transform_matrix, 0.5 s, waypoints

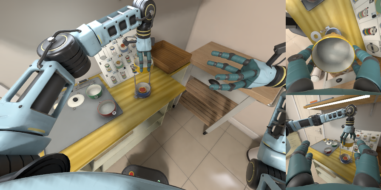R 440 -156 354, 12 99 -7, 99 -13 -3, 112, tips 19 -66 131, 19 66 131, -19 66 131, -19 -66 131. L 595 105 235, 0 0 -100, 94 34 0, 87, tips 19 51 131, 19 -52 132, -19 -53 131, -19 52 132. Base. Camera 129 14 565, 61 12 -78, 20 -98 0
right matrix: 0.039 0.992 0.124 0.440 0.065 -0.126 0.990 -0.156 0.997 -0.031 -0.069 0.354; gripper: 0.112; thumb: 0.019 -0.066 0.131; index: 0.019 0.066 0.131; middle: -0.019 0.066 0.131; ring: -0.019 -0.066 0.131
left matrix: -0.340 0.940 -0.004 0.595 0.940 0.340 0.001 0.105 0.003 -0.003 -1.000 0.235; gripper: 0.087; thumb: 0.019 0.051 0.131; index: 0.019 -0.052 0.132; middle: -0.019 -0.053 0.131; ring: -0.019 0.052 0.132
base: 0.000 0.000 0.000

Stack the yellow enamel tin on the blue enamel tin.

right matrix: 0.038 0.992 0.124 0.440 0.065 -0.126 0.990 -0.156 0.997 -0.030 -0.070 0.354
left matrix: -0.341 0.940 0.004 0.593 0.940 0.341 -0.005 0.109 -0.006 0.003 -1.000 0.125; gripper: 0.072; thumb: 0.019 0.033 0.132; index: 0.020 -0.026 0.132; middle: -0.018 -0.024 0.131; ring: -0.018 0.025 0.132
